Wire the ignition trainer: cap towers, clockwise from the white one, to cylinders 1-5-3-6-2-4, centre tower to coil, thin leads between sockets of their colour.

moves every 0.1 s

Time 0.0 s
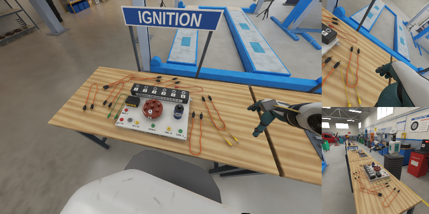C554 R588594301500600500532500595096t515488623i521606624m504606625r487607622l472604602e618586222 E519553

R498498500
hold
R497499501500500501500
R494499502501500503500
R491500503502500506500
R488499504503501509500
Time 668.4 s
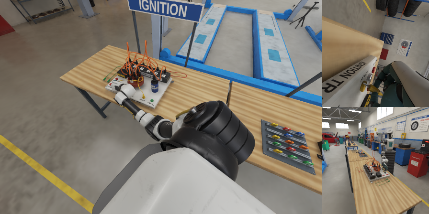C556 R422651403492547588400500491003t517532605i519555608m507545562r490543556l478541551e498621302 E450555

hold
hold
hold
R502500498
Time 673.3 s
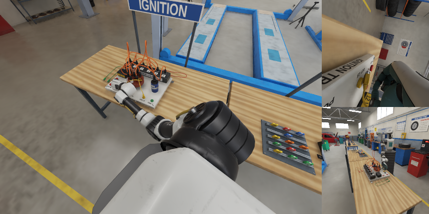C556 R423649403492547588400500491000t517538607i519551608m507543574r490540566l478539560e499621302 E450555

Rt501503498i501498499m500500498r500501499l501501499
Ri500497498m500500497r500500497l501501498
Ri500497498m500500497l501500497
Rm500500497r500500497l500500497
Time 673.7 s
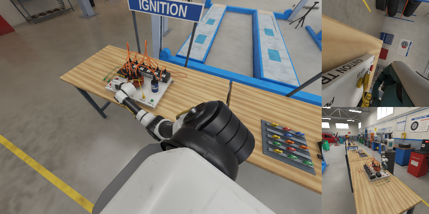C556 R423649403492547588400500491000t517539607i519551607m507544572r490540564l479539558e499621302 E450555

hold
Rt500500499i500500499
R500497499t500495501i499507500m500500502r500500502l501500501
R501496499t500490500i498514500l501499502
Rt500489501i498514501l500500503
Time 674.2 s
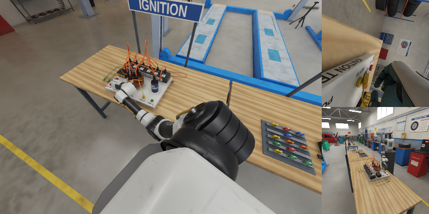C556 R423648404492547588400500491004t517533607i518560607m507544572r490540564l479539558e499621302 E450555

R500498497m499500502r500500502l500500502
R500500496t500497500r500500502
R500501496m500500502
Rm500500501
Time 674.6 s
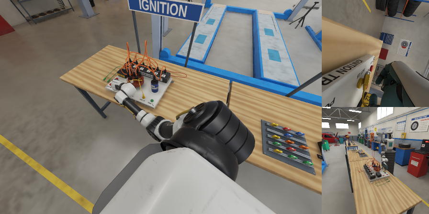C556 R423649403492547588400500491012t517528607i517566608m506543574r490540566l479539559e499622301 E450555

hold
R500498499
Rt500503500i500497500
Rt500505500i501495500
Ri501495500
Ri501495500
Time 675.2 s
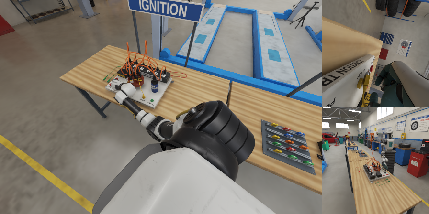C556 R423649403492547588400500491006t517532607i518562608m506543574r490540566l479539559e499622301 E450555

Ri500495500
Rt500501500i500495500
Rt500502500i500495500
Rt500503500i501495500
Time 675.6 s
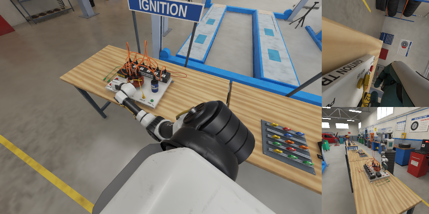C556 R423649403492547588400500491002t517533607i518557608m506543574r490540566l479539559e499622301 E450555

Rt500504500i501495500
Ri501495499
Rt500503499i500497499
Rt500503499
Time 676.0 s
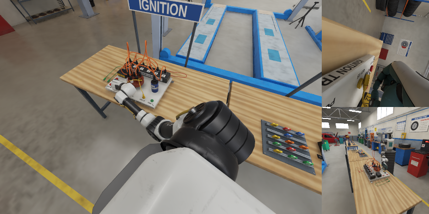C556 R423649403492547588400500491000t517537607i519552608m506543574r490540566l479539559e499622301 E450555

Rt500504500
Rt500504500
Rt500502500
Rt501502498i501497498m500500499r500500499l500500499
Rm500500497r500500497l500501498
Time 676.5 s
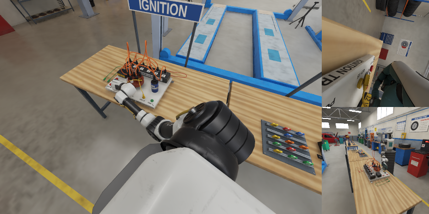C556 R423649403492547588400500491000t518540606i519552608m506543573r490540565l478539559e499622301 E450555

Rl501500497
Rt500502499i500497499m500500497r500500497l501501497
Rm500500497r500501498
Rr500501498
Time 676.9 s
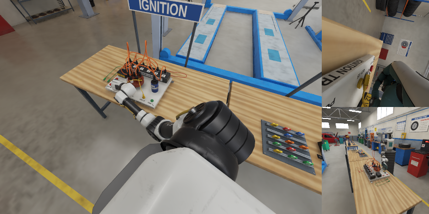C556 R423649403492547588400500491000t518540606i519551608m506544569r490540562l479540556e499622301 E450555

hold
Rt500500499i500500499
R500497499t500494501i499508500m500500502r500500502l500500502
Rt500489500i498514500m500501503r500499503
Rt500489501i498514500m500501504
Ri499509500m500500502r500500502l500500502
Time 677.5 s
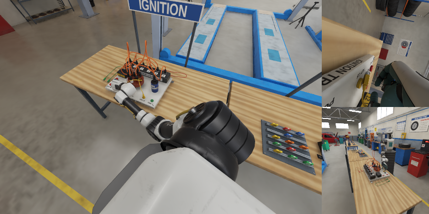C556 R423649403492547588400500491008t517530607i518563608m506544572r490540564l479540557e499622301 E450555

Rt500497500m500500502r500500502
hold
Rm500500502l500499501
hold
R500497499
R500497500
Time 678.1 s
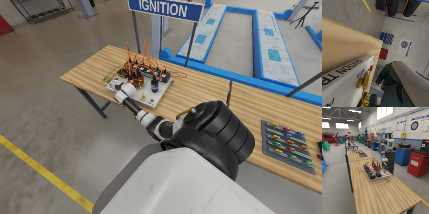C556 R423649403492547588400500491013t517528607i517567608m506544574r490540566l478539559e499622301 E450555

R500499503
R500500503i500499500
hold
hold
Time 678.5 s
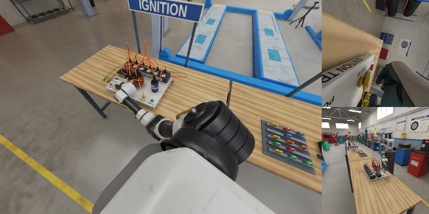C556 R423649404492547588400500491013t517528607i517566608m506544574r490540566l478539559e499621302 E450555

Rt500503500i500498500
Rt500505500i500495500
hold
Ri501495500
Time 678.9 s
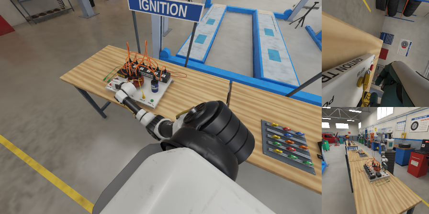C556 R423649404492547588400500491008t517531607i518563608m506544574r490540566l478539559e499621302 E450555

Rt500502500i501495500
Ri501495500
Rt500502500i500495500
Rt500503500i500495500
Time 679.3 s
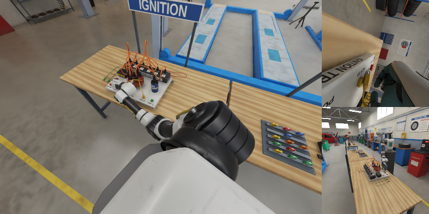C556 R423649404492547588400500491002t517534607i519557608m506544574r490540566l478539559e499621302 E450555

Rt500503500i500495500
Rt500503500i501495500
Rt500503500
Rt500503500
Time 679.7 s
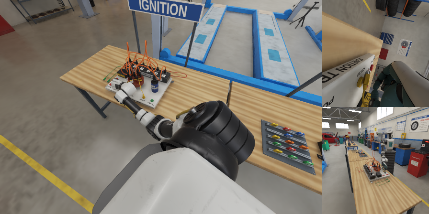C556 R423649404492547588400500491000t517537607i519551608m506544574r490540566l478539559e499621302 E450555

Rt500504500
Rt500505499
Rt500501499i500498499
Rt500502498i500497498m500500498r500501498l501500499
Rm500500497r500500497l501500497
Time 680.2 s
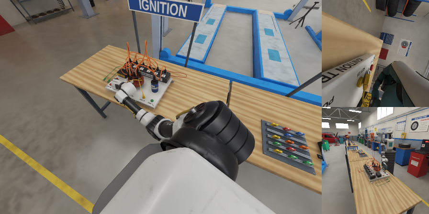C556 R423649404492547588400500491000t517539607i519551608m506544574r490540565l479539559e499621302 E450555

Rm500500497r500500497
Rm500500497r500500497
Rm500500497r500501498l500501498
Rm500500497
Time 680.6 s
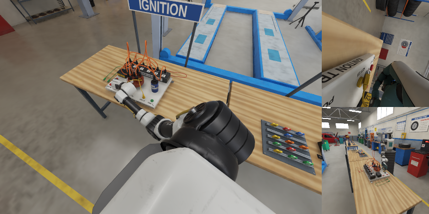C556 R423649404492547588400500491000t517539606i519551608m507544570r490540562l479540556e499621302 E450555

hold
hold
R500494498496503502500i501499499
R499489497491506505500t501498500i500504500m500500502r500500501l500499501
R499486496486509508500t500491501i498512500m500499504r500500502l500499503
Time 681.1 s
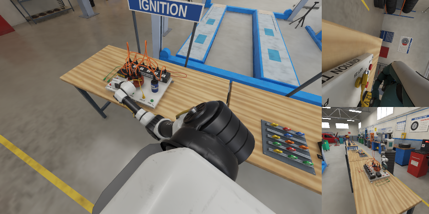C556 R423647404494552585400496496000t517539606i520552608m507544569r490541561l479540555e498621302 E450555

R500486496482511509500t500488502i498515500m500500505l500499504
R500484496479513510500t500490500i498512500m500500504r500500502l501499503
R500483496477514512500r500500502l500500502
R499484494476515512500t500498499
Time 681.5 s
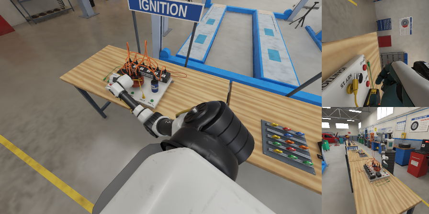C556 R423643402498572569402485514012t517528607i518566608m507544574r490541564l479539559e496618305 E450555

R499486493476515512500r500500502
R499488493476515512500
R500491494475515512500
R502496500476515512500
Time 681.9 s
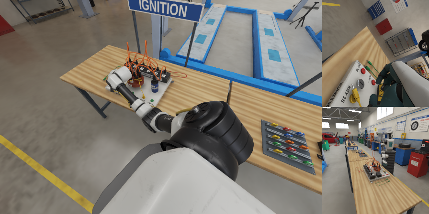C556 R423639398495593536413478545013t517527607i517567608m507544574r490541566l478539560e494615310 E450555

R504501506479514511500
R504504508482511509500
R503502506486509507500
R502501503492505504500
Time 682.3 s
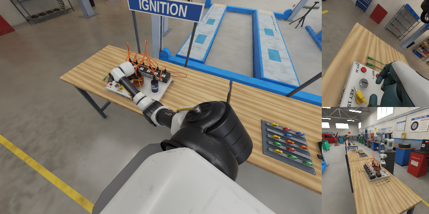C556 R423641400487598512425482563013t517527607i517567608m507544574r490541566l478539560e495611316 E450555

hold
hold
hold
R498505499497504501500
